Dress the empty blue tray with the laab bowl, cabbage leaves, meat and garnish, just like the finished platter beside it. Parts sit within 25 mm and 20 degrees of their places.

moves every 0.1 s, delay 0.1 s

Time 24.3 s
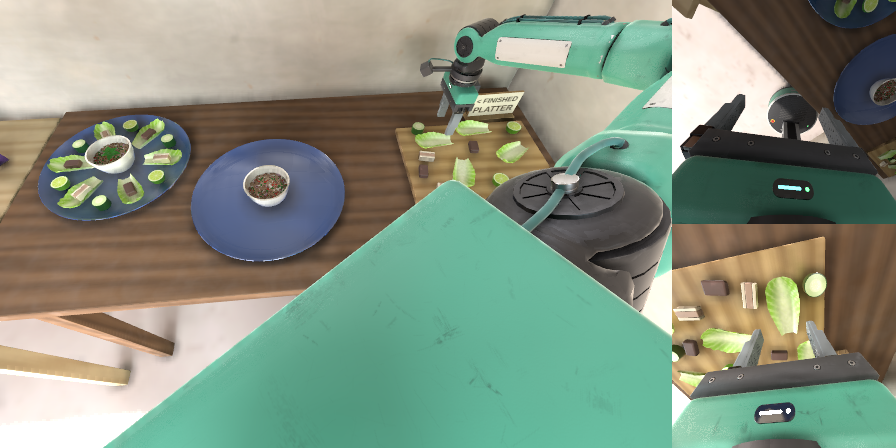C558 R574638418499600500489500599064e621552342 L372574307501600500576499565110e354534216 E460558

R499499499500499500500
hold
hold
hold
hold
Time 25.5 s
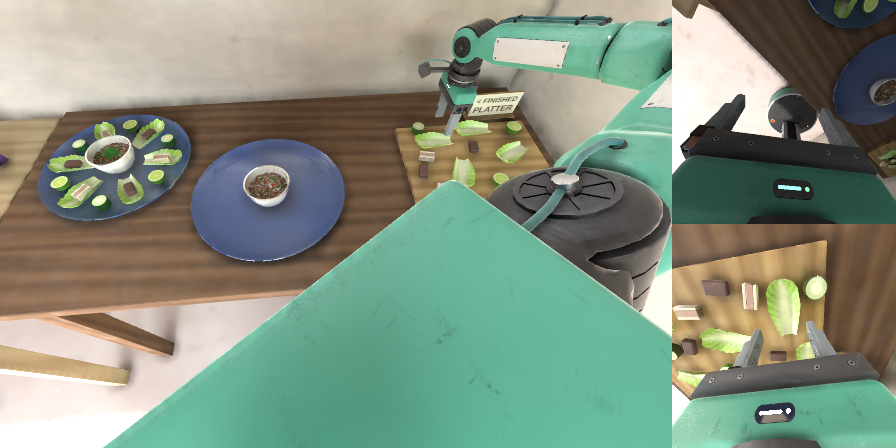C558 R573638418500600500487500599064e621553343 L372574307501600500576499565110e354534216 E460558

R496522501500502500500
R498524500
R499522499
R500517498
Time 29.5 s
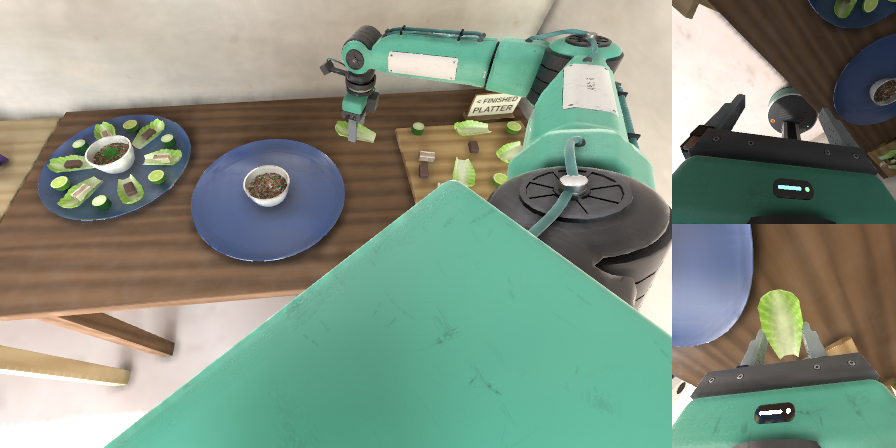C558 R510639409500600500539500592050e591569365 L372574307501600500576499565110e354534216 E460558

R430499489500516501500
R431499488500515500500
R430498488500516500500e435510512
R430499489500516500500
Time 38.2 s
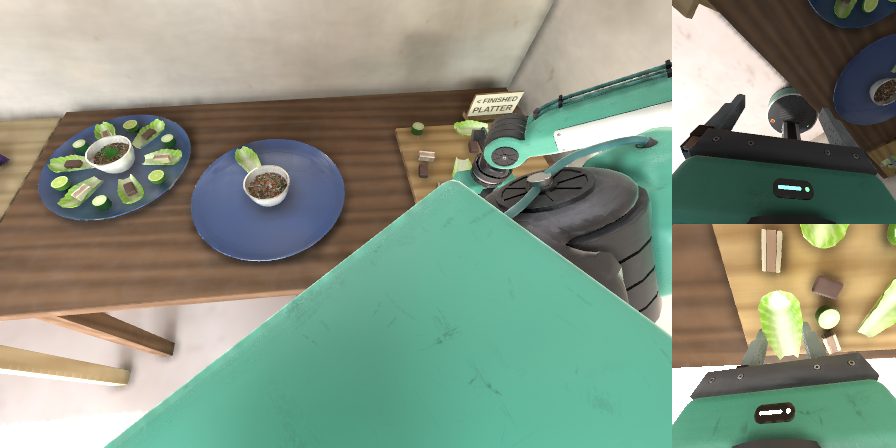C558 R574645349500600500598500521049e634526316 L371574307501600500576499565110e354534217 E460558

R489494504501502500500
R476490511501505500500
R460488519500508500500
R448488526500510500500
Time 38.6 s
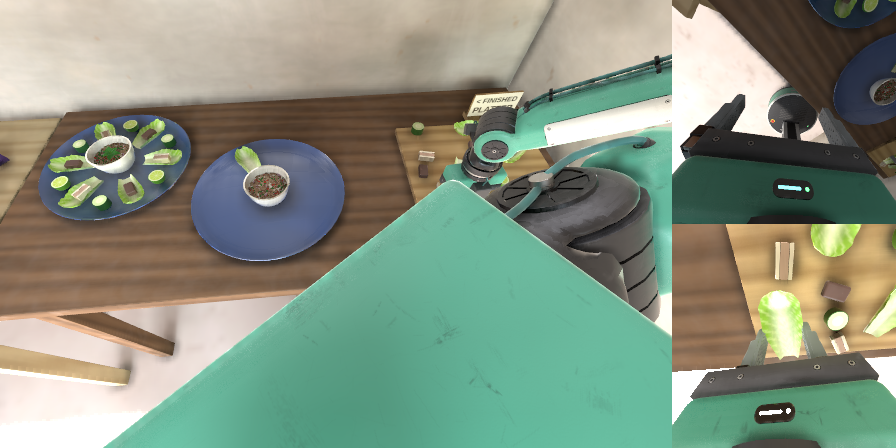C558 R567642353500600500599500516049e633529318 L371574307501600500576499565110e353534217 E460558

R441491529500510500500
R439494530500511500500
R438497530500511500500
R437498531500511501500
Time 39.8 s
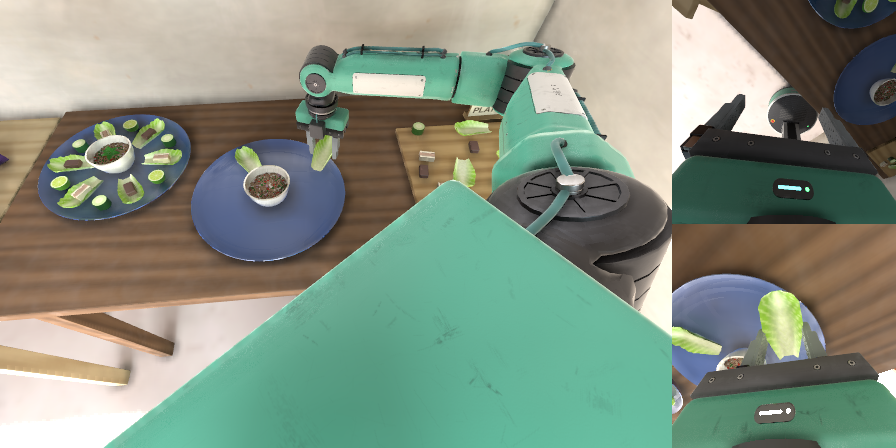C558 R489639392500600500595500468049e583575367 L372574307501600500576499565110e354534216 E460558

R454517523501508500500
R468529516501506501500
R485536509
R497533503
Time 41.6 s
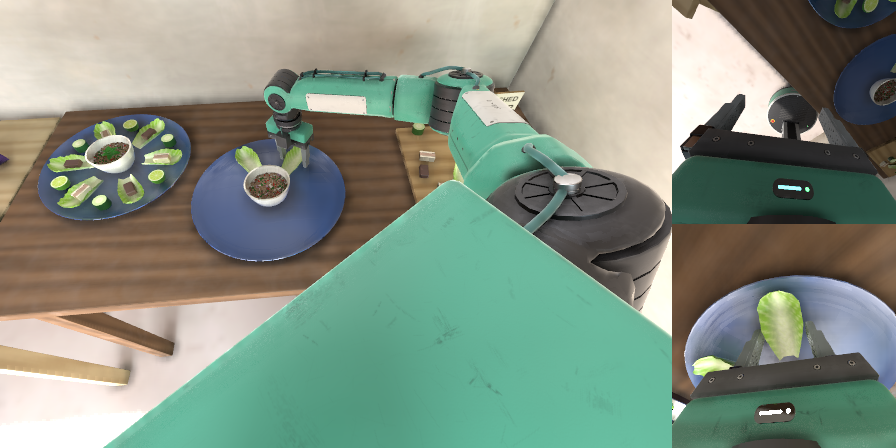C558 R471658402501600500591499458062e558587371 L372574307501600500576499565110e354534216 E460558

R501477499
R510463498
R524455496500500500503
R543462494
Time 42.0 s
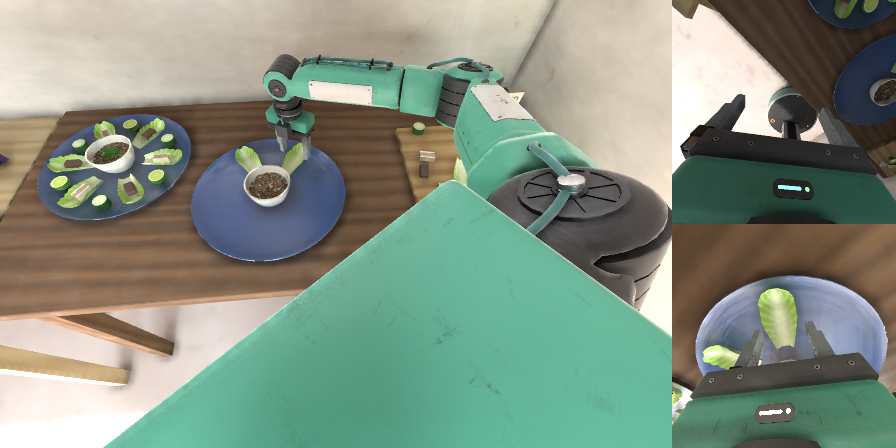C558 R474647401500600500591500458063e561584371 L372574307501600500576499565110e354534216 E460558

R558480492500498500500
R567494491500497500500e559481485
R569498491500496500500
R569498491500495500500
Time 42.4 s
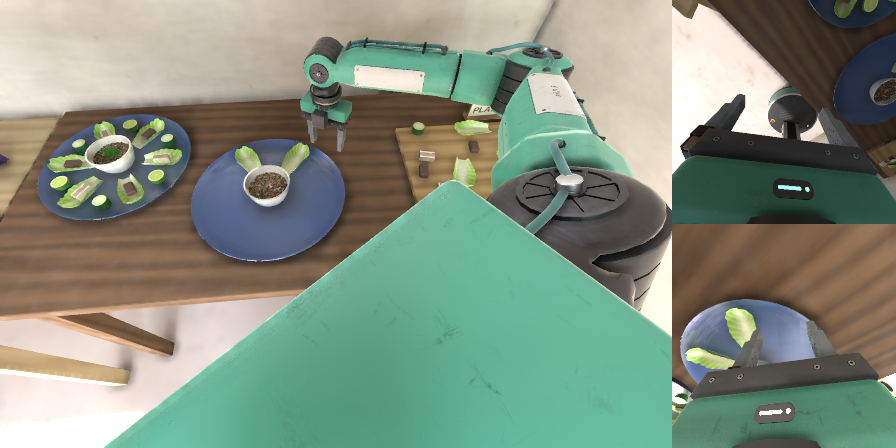C558 R498639399500600500592500461065e582576367 L372574307501600500576499565110e354534216 E460558

R568499490500495500500
R568499491500496499500
R568499491499495499500
R568498491499495500500
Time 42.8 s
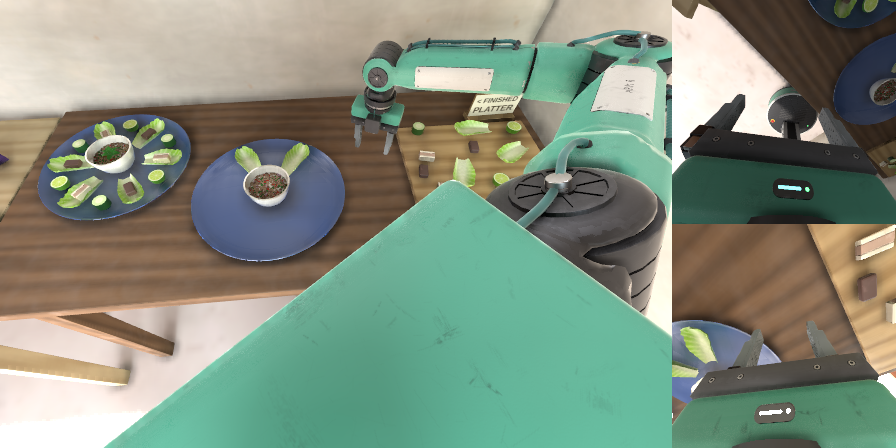C558 R527639395500600501595500467065e606565356 L372574307501600500576499565110e354534216 E460558

R568498491500495500500
R568499490500495499500
R567499490500496499500
R566500491500496500500
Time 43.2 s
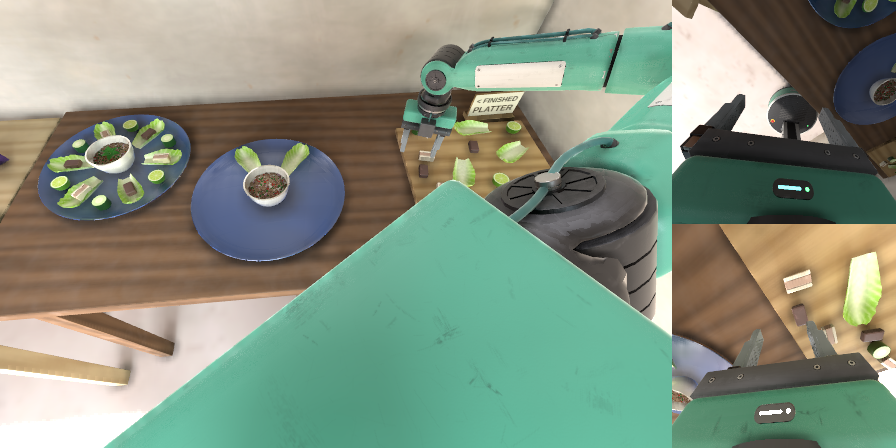C558 R556639392500600500597500475065e623550341 L372574307501600500576499565110e354534216 E460558

R563503492500495500500e518475469
R553508493500496500500
R542513494500497500500
R527515496500498499500
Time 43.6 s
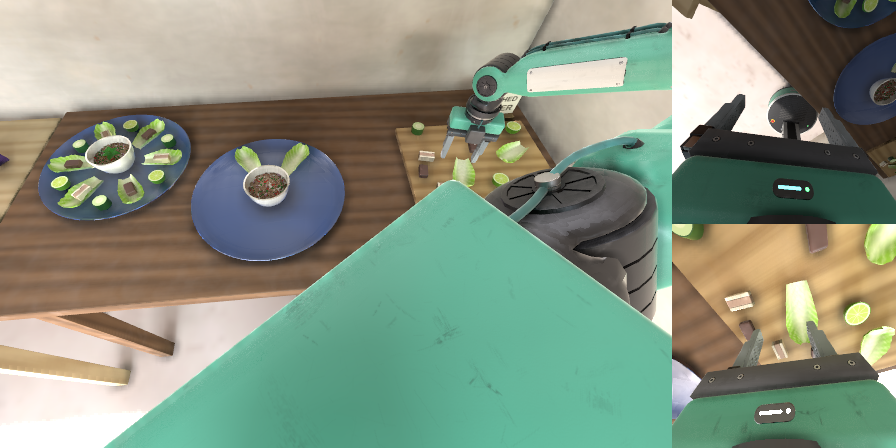C558 R581642389499600500598501480065e630538328 L371574307501600500576499565110e353534217 E460558

R513513498
R504508498
hold
hold
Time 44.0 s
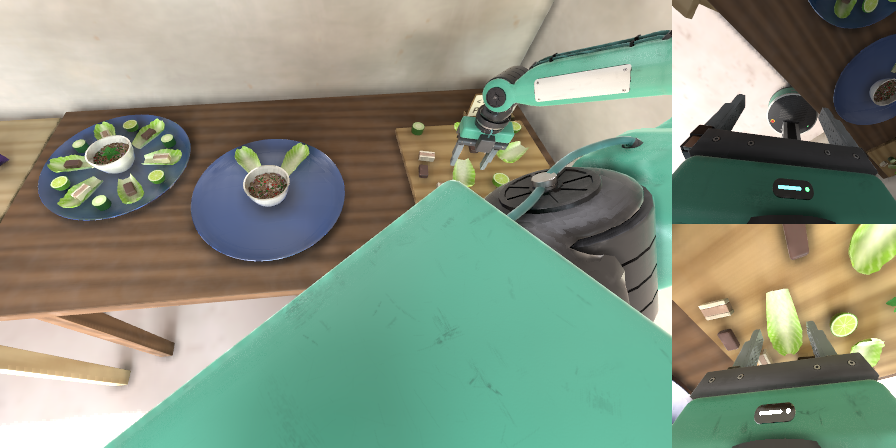C558 R586647389500600500598500482065e631537327 L371574307501600500576499565110e354534216 E460558

hold
R500499499
R500502499
R499509499
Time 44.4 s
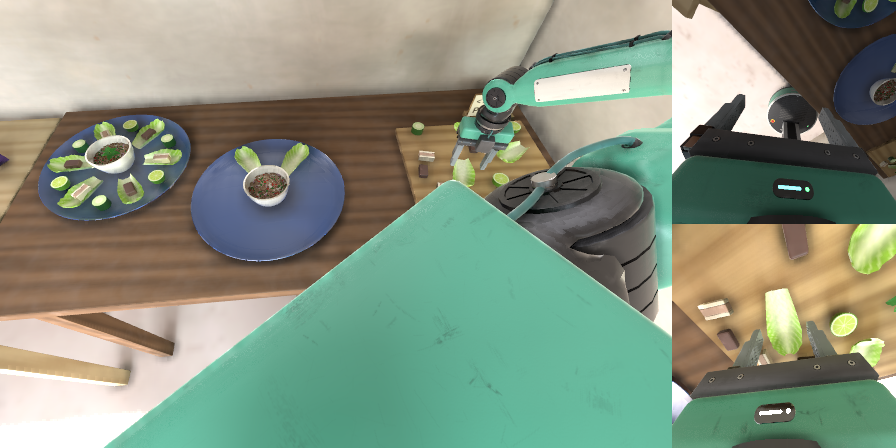C558 R586647389500600500598500482065e631537327 L371574307501600500576499565110e353534217 E460558

R499515499500501500500
R500515499
R500510499
hold
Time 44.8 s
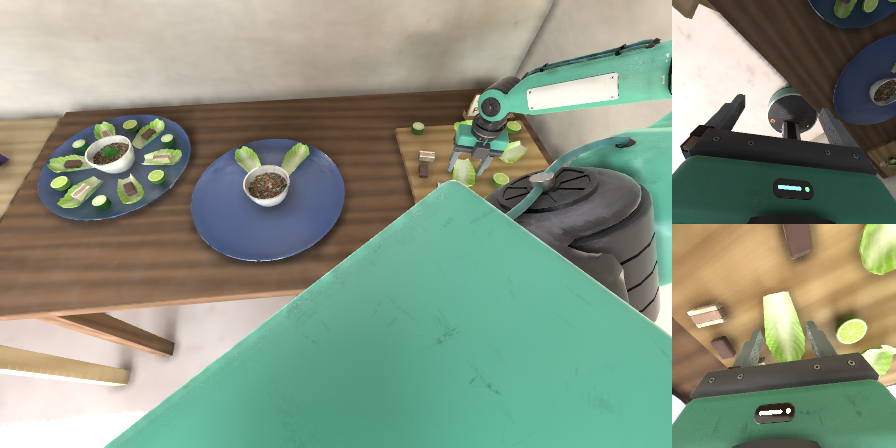C558 R586653389500600500598500481065e629539329 L371574307501600500576499565110e353534216 E460558

hold
R500498499500500500497
R500499499
R500499499500500500497
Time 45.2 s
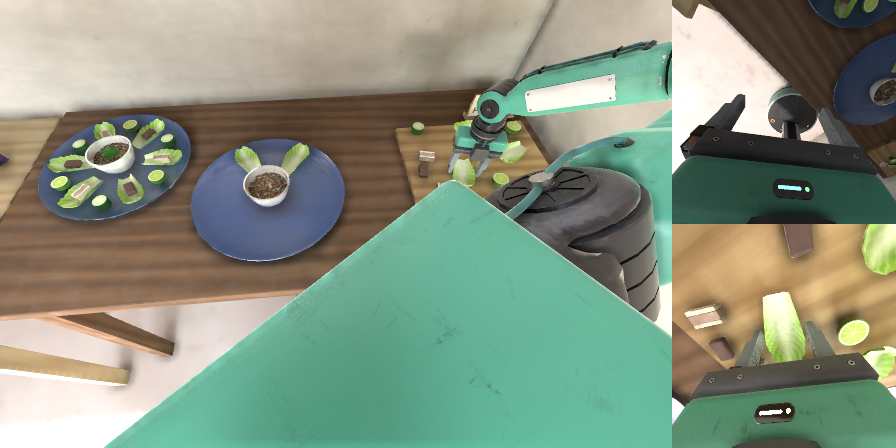C558 R586654389500600500598500481062e629540330 L371574307501600500576499565110e354534217 E460558

hold
R500499499501500500497
hold
R500498499500500500497
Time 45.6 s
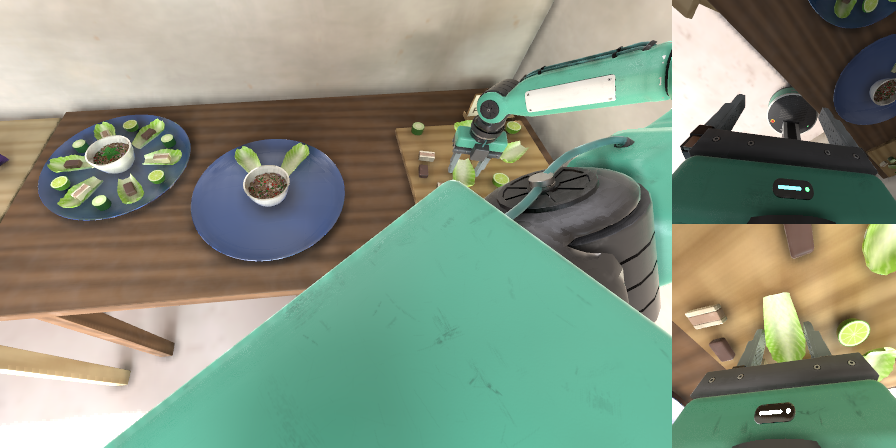C558 R586654389500600500598500481056e629540330 L371574307501600500576499565110e353534217 E460558

hold
R500499499500500500497
hold
R500499498500500500497
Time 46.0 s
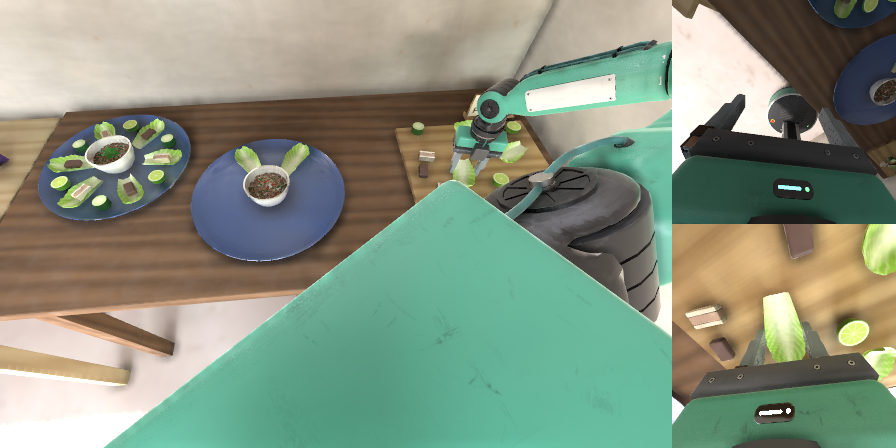C558 R586654389500600500598500481051e629540330 L371574307501600500576499565110e354534217 E460558

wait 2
R500492499
R500482499500500500497
R500477499
R500479498
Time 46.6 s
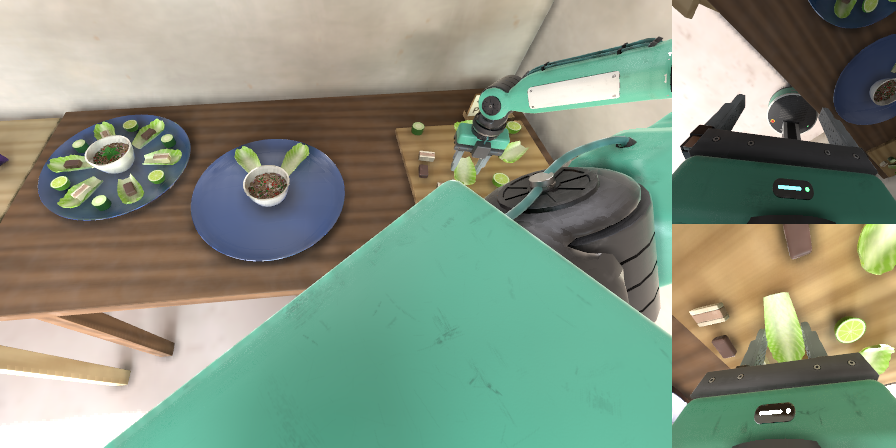C558 R586651389500600500598500481050e630538328 L371574307501600500576499565110e353534216 E460558

R499486499
R499493499
R500498499
hold
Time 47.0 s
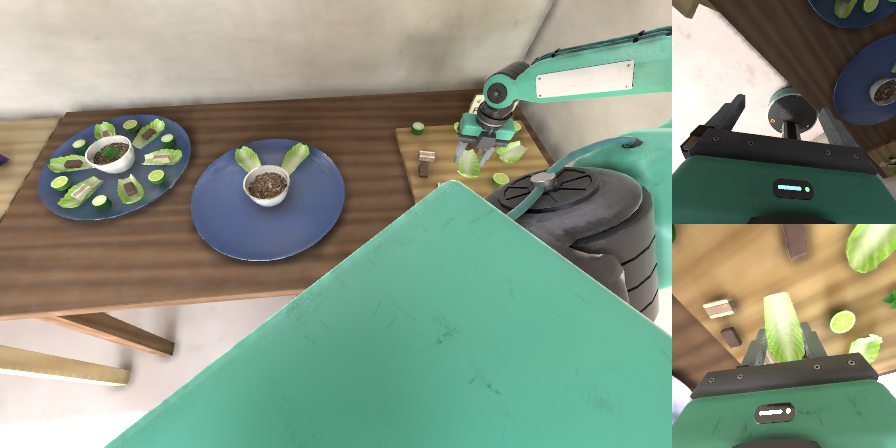C558 R586645389500600500598500481049e631536326 L371574307501600500576499565110e354534217 E460558

hold
R492495495501498500500
R479491491501495500500
R462488485500491500500
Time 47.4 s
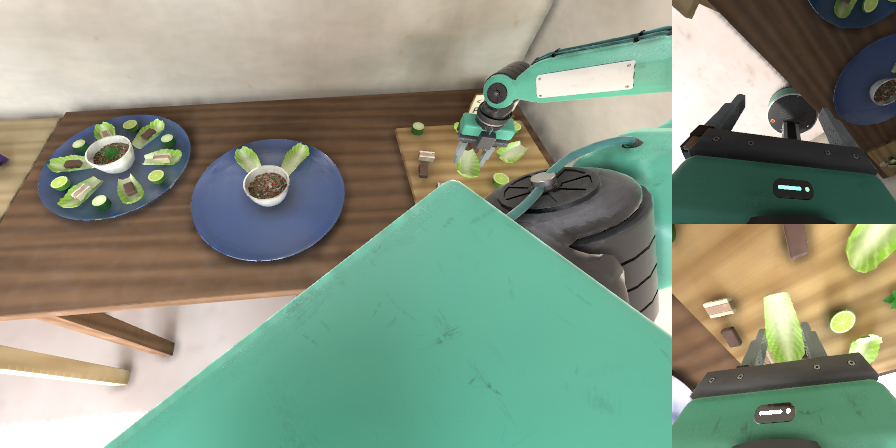C558 R585644388500600500598500482049e631536326 L371574307501600500576499565110e353534216 E460558

R447487480500488500500
R439490477500487500500
R435494476500487500500
R434497476500487500500
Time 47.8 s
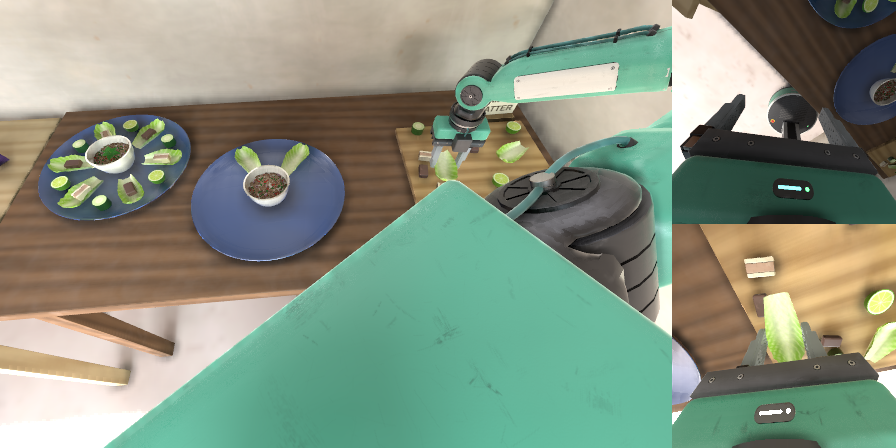C558 R565640381500600500600500498049e629539330 L371574307501600500576499565110e354534217 E460558

R434498476500487500500
R434499475500486500500
R434499475499486500500
R433499475499487501500e458542538
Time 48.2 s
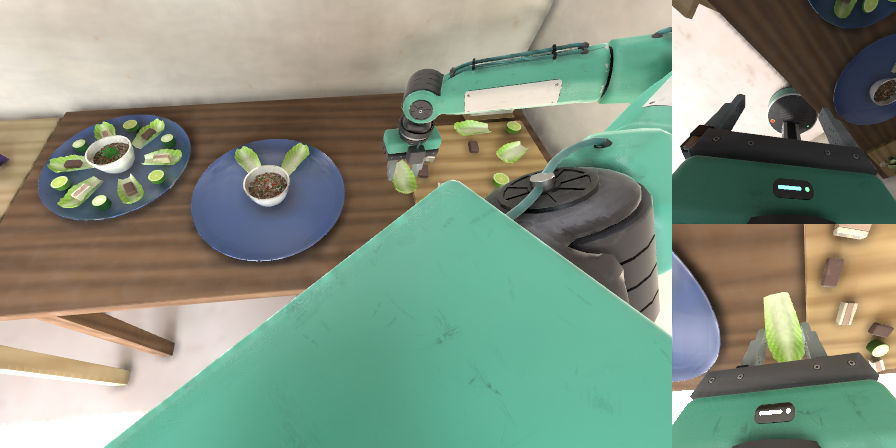C558 R537639371501600501598499518049e620553344 L372574307501600500576499565110e354534217 E460558

R433499475500487501500e451541537
R434499475500486500500e444539536
R434500475500486500500e439536533
R434500476500487501500
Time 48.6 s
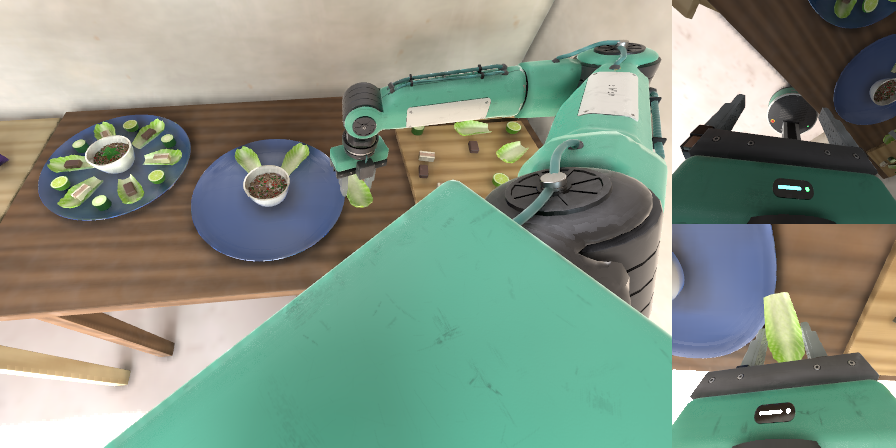C558 R508639361501600500593500537049e600570359 L372574307501600500576499565110e354534217 E460558

R435501475500487501500
R445512478500488500500
R459526484500491500500
R477533491500495500500
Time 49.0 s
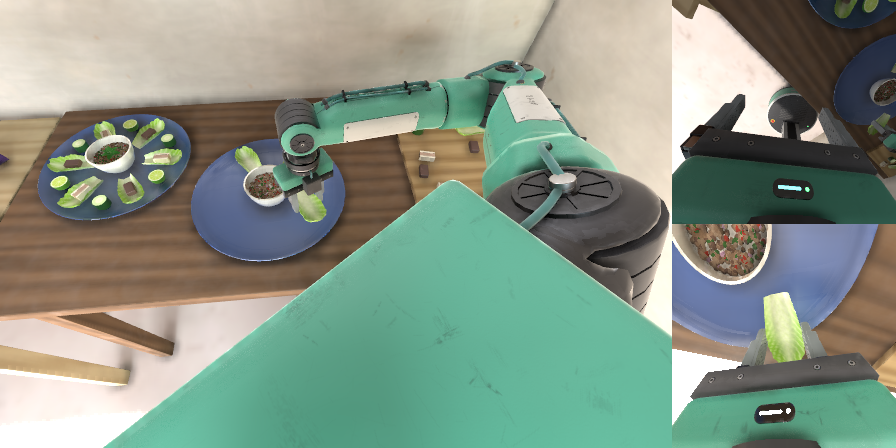C558 R482641351500600500584500554049e573583368 L372574307501600500576499565110e354534216 E460558

R492534496
R500527499
R502518499
R501509499
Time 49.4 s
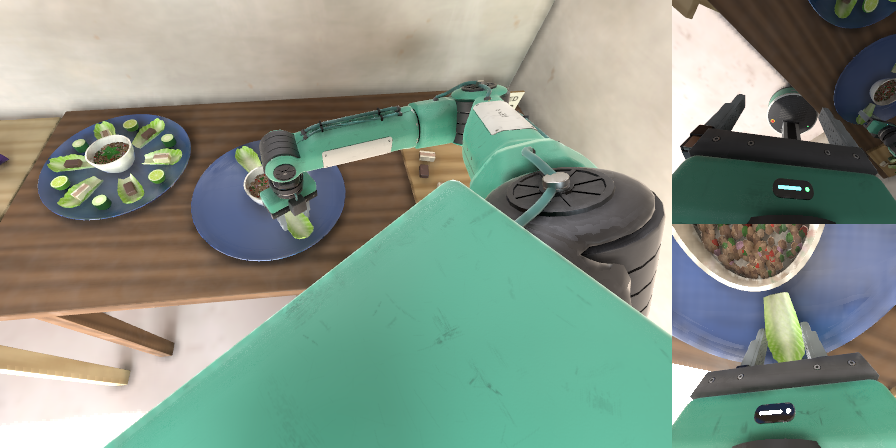C558 R476655349501600500582499558049e566591367 L372574307501600500576499565110e354534216 E460558

hold
hold
R500499499
hold
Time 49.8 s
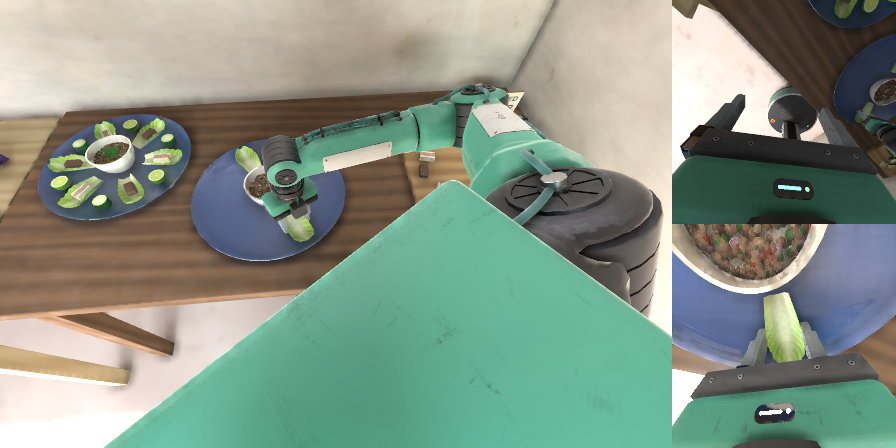C558 R476657349501600500582500558049e566592367 L372574307501600500576499565110e354534217 E460558

hold
hold
R501499499500500500513
R501500500
R501501500
